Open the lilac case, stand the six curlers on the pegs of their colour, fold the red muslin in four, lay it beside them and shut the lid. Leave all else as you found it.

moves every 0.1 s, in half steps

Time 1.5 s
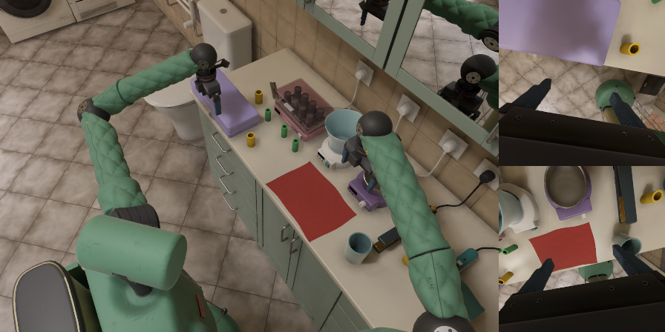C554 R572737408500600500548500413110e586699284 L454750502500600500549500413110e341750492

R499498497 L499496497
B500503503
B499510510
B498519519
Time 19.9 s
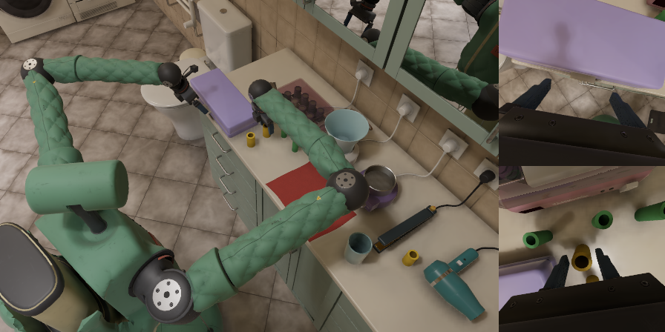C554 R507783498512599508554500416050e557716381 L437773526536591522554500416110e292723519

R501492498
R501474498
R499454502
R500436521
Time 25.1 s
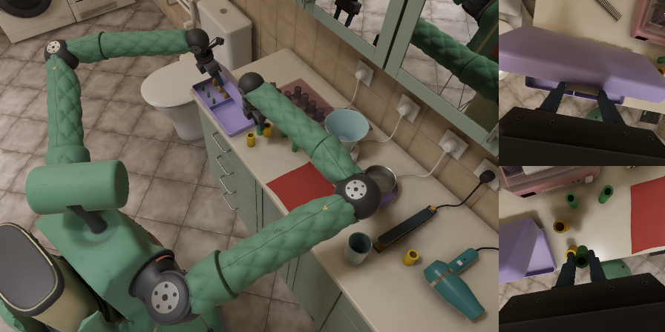C554 R499759480512599507554500416024e559703368 L459752539523596514553500415060e320708525

L552468530499500506500e576478507
L554474531499500506500e579484506
L554480531499500506500e579488506
L550486529500498504500e574494506
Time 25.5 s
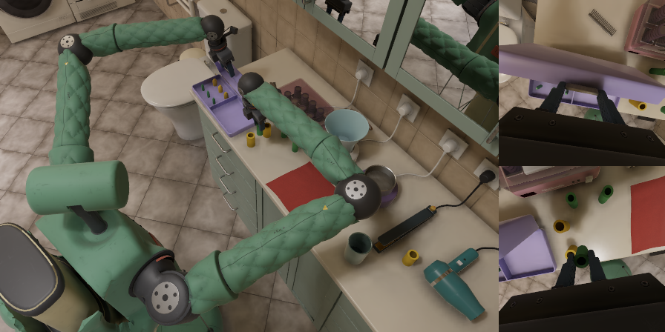C554 R499759480512599507554500416024e559703368 L470746546518598511553500415060e335703526

L543492525500498504500e566498504
L536496522500500504500e560500503
L529498518
L516498509
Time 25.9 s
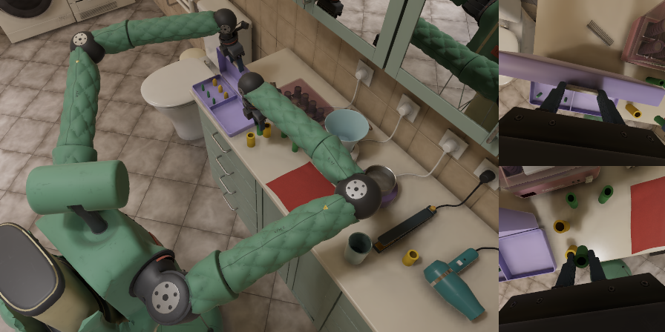C554 R499759480512599507554500416024e559703368 L479746551515598510553500415060e345701526

L504498500500500500500
hold
hold
L499498497502500501514
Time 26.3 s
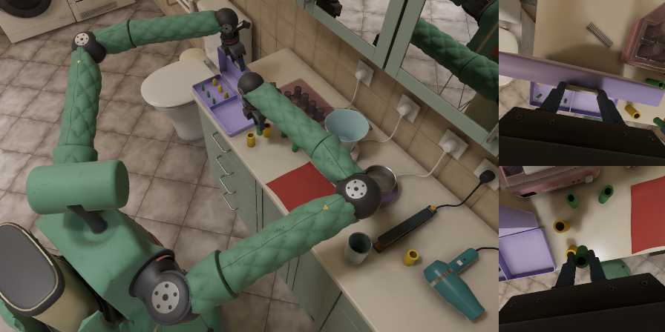C554 R499759480512599507554500416024e559703368 L479746552515598509553500415060e346702526

hold
L499496497500500500500
hold
R497498501 L499492497
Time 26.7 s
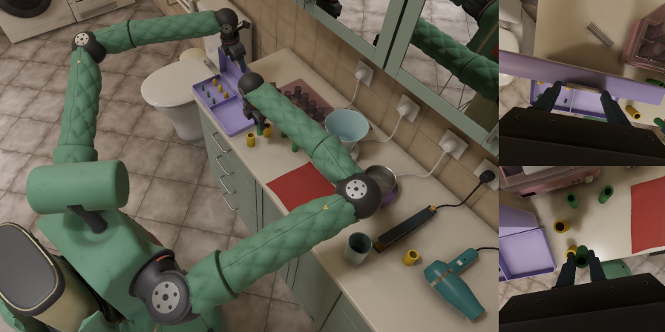C554 R499759480512599507554500416024e559703368 L479746552515598510553500415074e346702526

R483498518 L499470497
R467500541 L489450503
R445504568 L452468526499498502500e480500499
R431506590e446506605 L413502551498496504486e451518503
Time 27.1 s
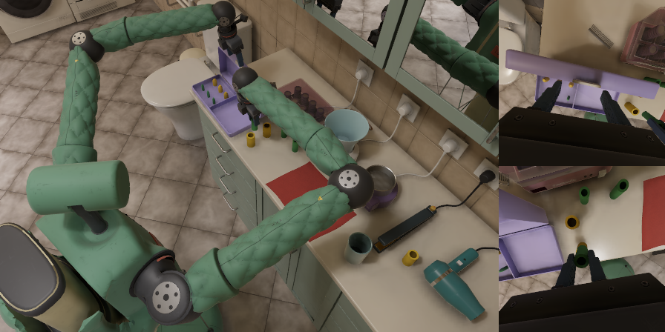C554 R492760489511599507554500416024e554703379 L475740554514599510554500416074e342700525

R422506599e437506609 L393522563498494504500e435532506
R425504598e434510605 L393526563498494504500e436534504
R426506594e428516604 L394526561498496504500e437534503
R428504595e422520603 L395526559497496505500e441534500
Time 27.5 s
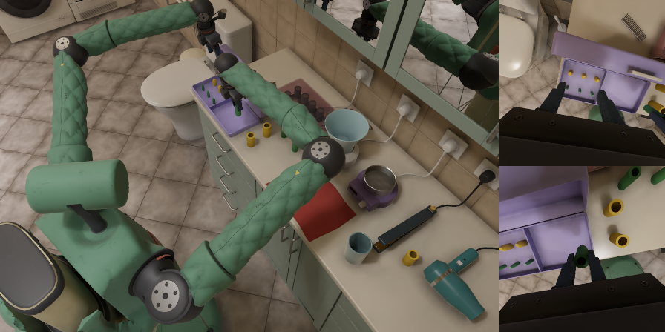C554 R476762511512599507553499416024e539703401 L452746569512599508557500418060e325706525

R425506596e416522600 L395528559497494505500e444536499
R426506594e412524596 L397526560498494504500e449534498
R425506596e404526594 L394526561498496504500e450534496
R429504594e401528587 L398524559498496504500e457532495
